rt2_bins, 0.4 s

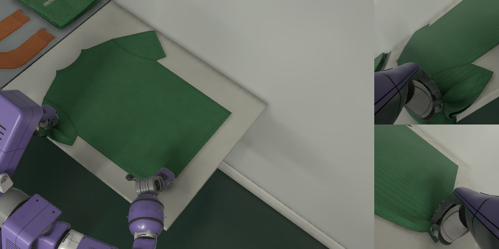R 512 -359 815, 0 0 -100, 100 -6 0, 0, tips 17 43 120, 22 58 124, 4 58 123, -12 58 122. L 462 140 814, 0 0 -100, -100 6 0, 0, tips 16 -43 120, 21 -57 123, 4 -58 123, -12 -59 122. Base. Camera -120 -674 2507, 47 19 -86, 55 -83 11

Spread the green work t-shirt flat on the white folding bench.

0 130 128 128 128 128 128 255 128 131 127 128 125 127 129 125 127 128 126 128 131 127 128 128 128 128 255 128 125 127 127 131 128 129 131 128 128 130 128 128 128 128
